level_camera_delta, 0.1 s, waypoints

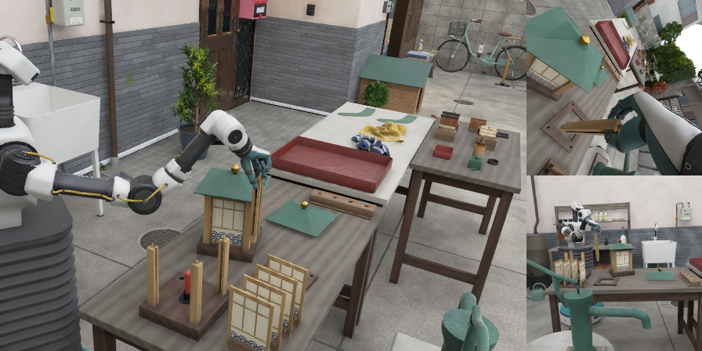R 36 632 1374, 32 94 -13, 41 -2 91, 18, tips 15 30 124, 24 64 125, 6 63 126, -10 38 59, -21 40 54. Base. Camera 1758, 3 40 91, 100 -8 0

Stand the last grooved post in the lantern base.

R430540520500496500485t501517495i499492498m500491496r500500501l500500500 B499500500
